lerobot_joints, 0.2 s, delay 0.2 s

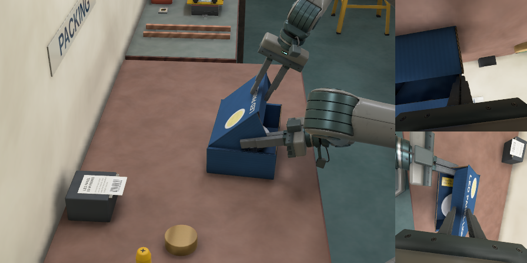R joints 129 17 -116 100 -78 67 -13, 651 -41 199, 39 0 -92, 92 0 39, 32. L joints 109 18 -129 129 15 -95 130, 675 86 110, 97 1 -24, -1 100 1, 2. Torso joints 531. Base. Camera 532 1480 1041, 16 -83 -54, -98 -19 0
{"right_j1.pos": 128.6, "right_j2.pos": 17.2, "right_j3.pos": -116.3, "right_j4.pos": 100.1, "right_j5.pos": -77.9, "right_j6.pos": 66.8, "right_j7.pos": -13.3, "right_grip.pos": 25, "left_j1.pos": 108.7, "left_j2.pos": 18.0, "left_j3.pos": -129.5, "left_j4.pos": 129.1, "left_j5.pos": 15.1, "left_j6.pos": -95.3, "left_j7.pos": 129.6, "left_grip.pos": 2, "t1.pos": 530.8, "forward.pos": 0.0, "left.pos": 0.0, "turn_left.pos": 0.0}

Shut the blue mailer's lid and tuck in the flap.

{"right_j1.pos": 128.0, "right_j2.pos": 17.0, "right_j3.pos": -116.9, "right_j4.pos": 100.3, "right_j5.pos": -79.8, "right_j6.pos": 65.5, "right_j7.pos": -12.2, "right_grip.pos": 25, "left_j1.pos": 109.2, "left_j2.pos": 18.6, "left_j3.pos": -129.1, "left_j4.pos": 129.3, "left_j5.pos": 15.8, "left_j6.pos": -93.8, "left_j7.pos": 129.2, "left_grip.pos": 0, "t1.pos": 530.4, "forward.pos": 0.3, "left.pos": 0.1, "turn_left.pos": 0.0}
